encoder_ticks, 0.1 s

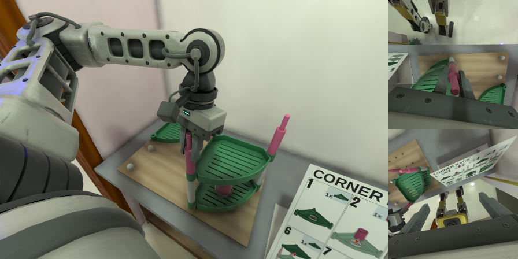R joints 150 22 -120 83 -36 97 -130, 389 -106 507, 0 0 -100, 0 -100 0, 110. L joints 113 63 -101 131 -67 95 63, 289 222 281, -16 2 -99, 8 100 0, 22. Torso joints 468. Base. Head 40 39. Camera 105 55 551, 59 50 -64, 64 -76 0
3760,2295,688,2997,1635,3156,570,110,3336,2760,902,3535,1283,3130,2766,22,468,0,0,2048,2504,2497

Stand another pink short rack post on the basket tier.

3758,2293,688,2995,1635,3157,570,110,3330,2761,898,3536,1276,3126,2765,0,467,0,0,2048,2504,2496
